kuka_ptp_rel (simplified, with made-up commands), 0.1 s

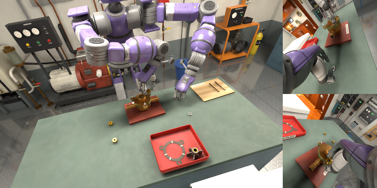R joints 113 -5 -103 97 -99 114 -6, 385 51 114, 0 1 -100, 32 -95 -1, 29, tips 16 25 124, 23 69 126, 6 69 125, -10 40 66. L joints 115 70 -124 112 96 -23 -30, 417 225 24, 0 0 -100, -50 87 0, 16, tips 17 -26 106, 17 -69 108, 6 -44 74, -10 -40 66. Torso joints 433. Base. Camera 952 -94 607, -74 14 -66, 28 95 -12

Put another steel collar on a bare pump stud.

R: PTP_REL {A1 1.81, A2 2.03, A3 -1.58, A4 5.33, A5 -4.82, A6 -3.69, A7 -8.73}
R: GRIP(29.6)
L: PTP_REL {A1 -0.02, A2 0.02, A3 0.01, A4 -0.01, A5 0.05, A6 0.01, A7 -0.07}
